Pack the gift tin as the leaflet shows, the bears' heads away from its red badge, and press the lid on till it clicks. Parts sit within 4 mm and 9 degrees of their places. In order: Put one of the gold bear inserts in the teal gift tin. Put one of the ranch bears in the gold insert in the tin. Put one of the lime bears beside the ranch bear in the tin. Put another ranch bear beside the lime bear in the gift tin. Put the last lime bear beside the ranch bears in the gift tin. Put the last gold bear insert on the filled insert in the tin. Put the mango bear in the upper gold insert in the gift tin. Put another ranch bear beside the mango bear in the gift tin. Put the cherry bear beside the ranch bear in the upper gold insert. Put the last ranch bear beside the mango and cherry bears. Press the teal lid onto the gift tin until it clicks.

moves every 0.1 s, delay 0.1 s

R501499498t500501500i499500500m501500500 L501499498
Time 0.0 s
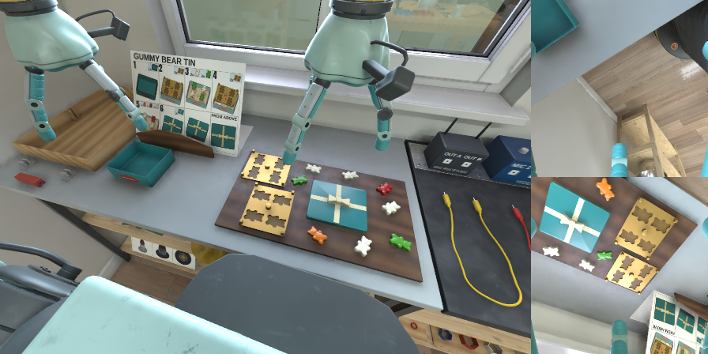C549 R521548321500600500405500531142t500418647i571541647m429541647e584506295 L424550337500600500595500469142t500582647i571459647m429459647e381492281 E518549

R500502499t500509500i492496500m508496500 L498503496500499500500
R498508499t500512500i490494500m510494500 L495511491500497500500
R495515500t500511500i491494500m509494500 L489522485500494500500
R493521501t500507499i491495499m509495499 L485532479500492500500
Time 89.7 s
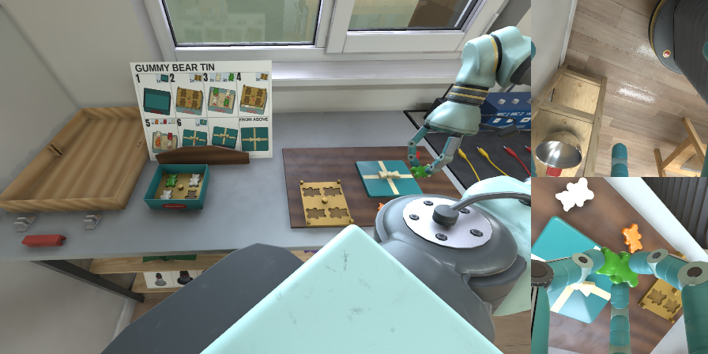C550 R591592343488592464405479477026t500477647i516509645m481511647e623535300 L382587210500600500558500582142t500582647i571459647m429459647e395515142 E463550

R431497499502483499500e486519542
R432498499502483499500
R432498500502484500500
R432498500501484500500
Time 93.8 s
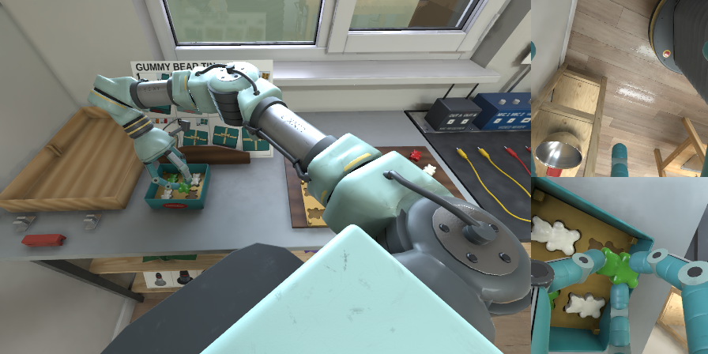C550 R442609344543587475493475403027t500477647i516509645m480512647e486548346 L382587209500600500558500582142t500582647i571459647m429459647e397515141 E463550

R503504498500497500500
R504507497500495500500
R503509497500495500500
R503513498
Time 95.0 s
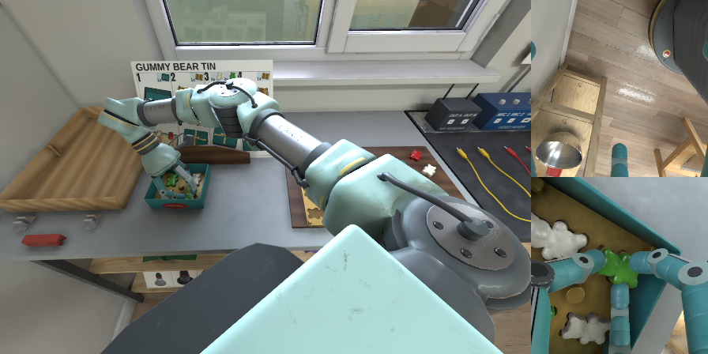C550 R442620343544587477499475403027t500477646i516509645m481512647e485556345 L382587209500600500558500582142t500582647i571459647m429459647e397515141 E463550

Rt500499500m499500500
R502499499t500497500i502501500m498501500
Rt500496500i504502500m497501499
Rt500496500m497501500
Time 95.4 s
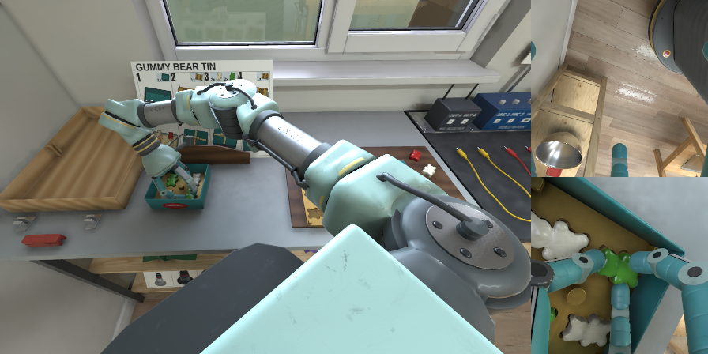C550 R442621343544587477499475403029t500476646i517509645m479513647e485556345 L382587209500600500558500582142t500582647i571459647m429459647e397515141 E463550

R502499500
Rt500496501
Rm498501500
hold
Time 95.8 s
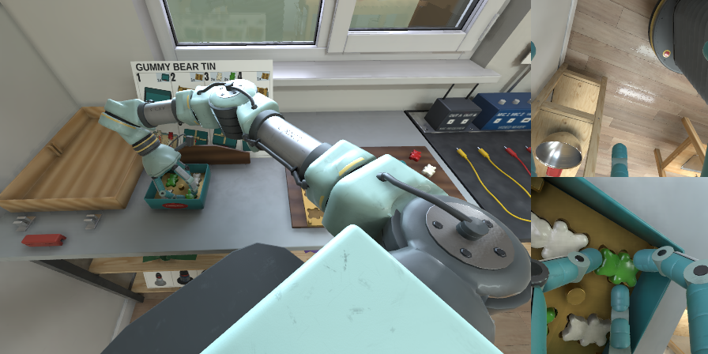C550 R442621343544587477499475403034t500474646i520511645m478514647e485556345 L382587209500600500558500582142t500582647i571459647m429459647e397515141 E463550

Rt500497501
Rt500496501
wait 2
R502500500500502500500
R503500500500503500500i499500501m503497500
R503501500t500498501i498500502m504497500
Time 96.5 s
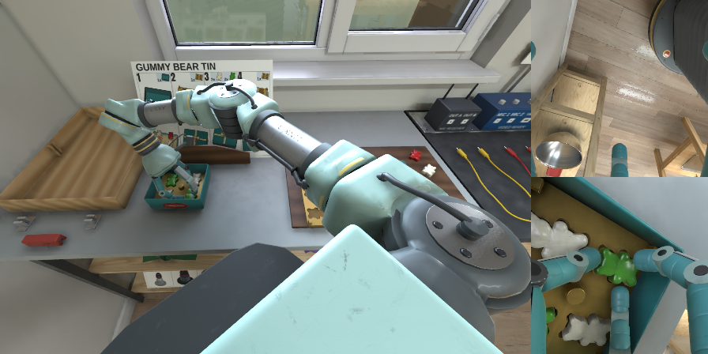C550 R442620343544587477498475403035t500473646i520511645m477514647e485556345 L382587209500600500558500582142t500582647i571459647m429459647e397515141 E463550

R503501500m504497500
Ri497498501m504498500
Rt500499500i499499499m501499499
Rt500502500i496498498m503498499
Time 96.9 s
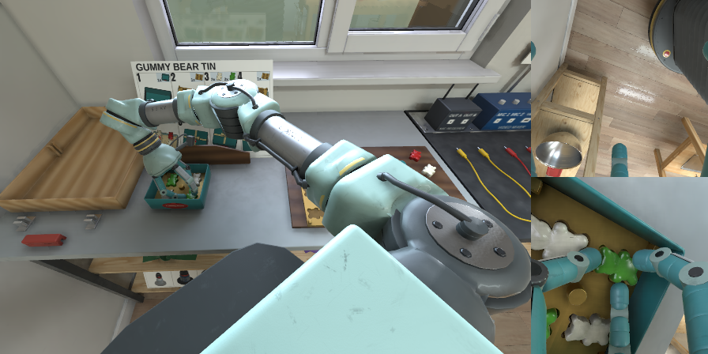C550 R442621344544587477497476403030t500474646i518510647m481511647e485556346 L382587209500600500558500582142t500582647i571459647m429459647e397515141 E463550

Rm503499499
Rm502499499
hold
Rt500499500i502501500m499500499
Rt500498501i506503501m496502501
R502499499i508505501m494503501
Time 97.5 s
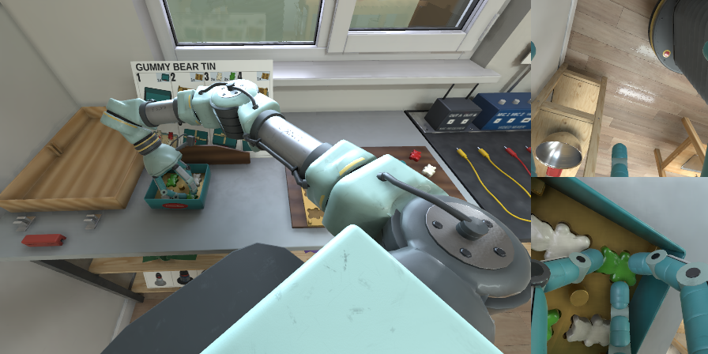C550 R443621344544587477496476403028t500475646i517510645m482511645e485556346 L382587209500600500558500582142t500582647i571459647m429459647e397515141 E463550

Rt500498501i507504501
Rt500497501
hold
Rt500497501
Rt500496501
hold
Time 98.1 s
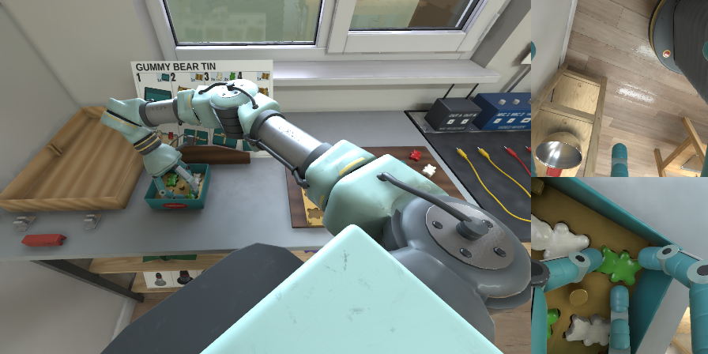C550 R443621344544587476496475403037t500474646i524514646m477513646e485556346 L382587209500600500558500582142t500582647i571459647m429459647e397515141 E463550

hold
R502497499
R502493499
R502487500t500496501
R502482500t500500501
R502475499t500502500
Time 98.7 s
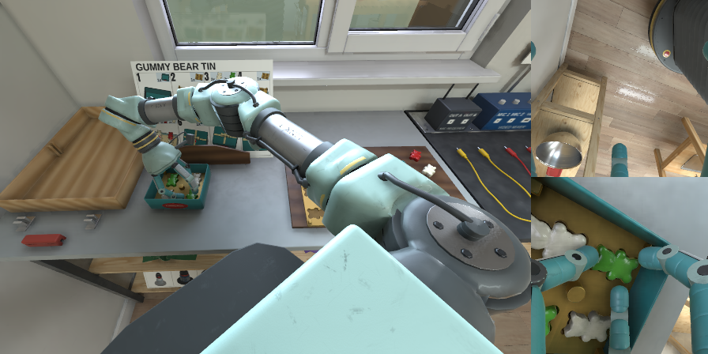C550 R443617343544587476496475403040t500470647i524514646m477513646e486554346 L382587209500600500558500582142t500582647i571459647m429459647e397515141 E463550

R502469499
R502466499
R501468499
R501477499
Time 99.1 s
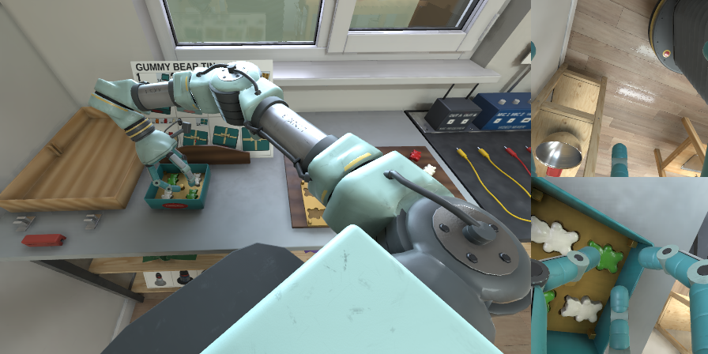C550 R443607343544587476496475403038t500472647i524514646m477513646e486546347 L382587209500600500558500582142t500582647i571459647m429459647e397515141 E463550

hold
hold
hold
hold
B500502495
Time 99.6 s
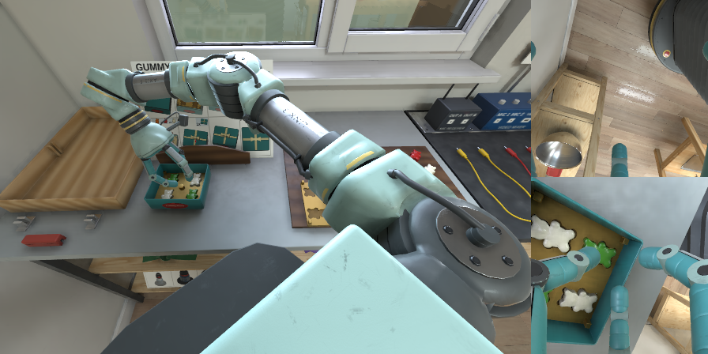C550 R443604343544587476496475403038t500472647i524514646m477513646e486544346 L382587209500600500558500582142t500582647i571459647m429459647e397515141 E463550

B499508482
B498517464
B497524449
B497528441
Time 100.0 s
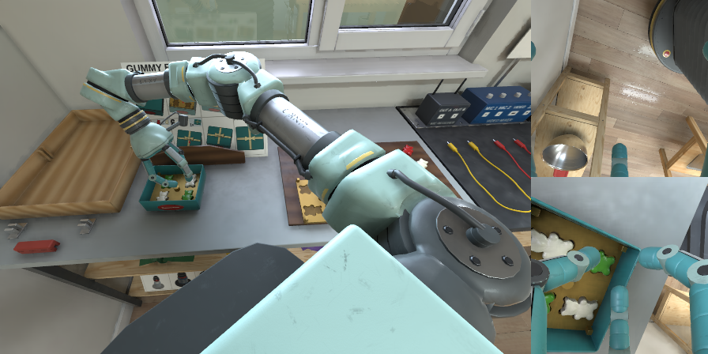C550 R442604343544587476496475403038t500472647i524514646m477513646e487544344 L382586209500600500558500582142t500582647i571459647m429459647e393515141 E463550

B497528440
B498525447
B498518461
B499509480
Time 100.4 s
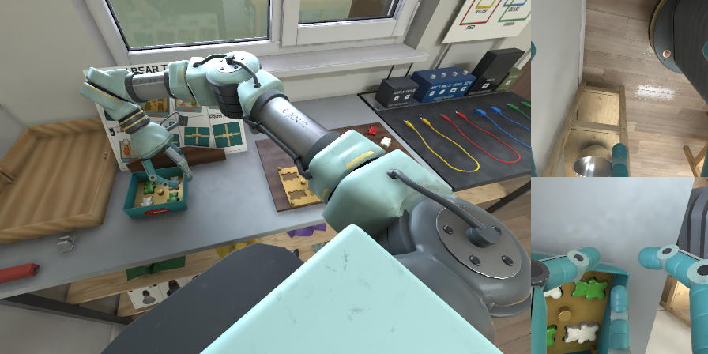C550 R443604344544587476496476403038t500472647i524514646m477513646e488544347 L382587210501600500558499582142t500582647i571459647m429459647e396515143 E463550

hold
hold
hold
hold
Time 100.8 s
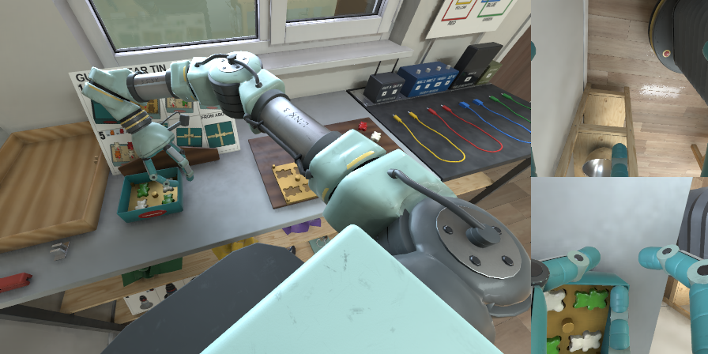C550 R443605344544587476496475403038t500472647i524514646m477513646e487544346 L383587209500600500558500582142t500582647i571459647m429459647e397515141 E463550

hold
R501499499
hold
hold
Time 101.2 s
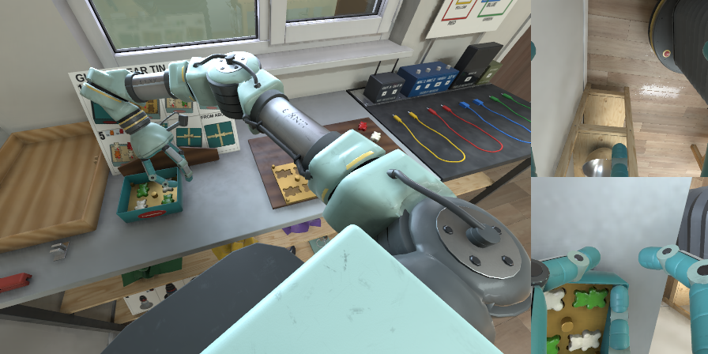C550 R443604343544587476496475403038t500472647i524514646m477513646e487544346 L382587209500600500558499582142t500582647i571459647m429459647e397515141 E463550

hold
hold
hold
R515497502500497503500t500503499i499499500m501500500
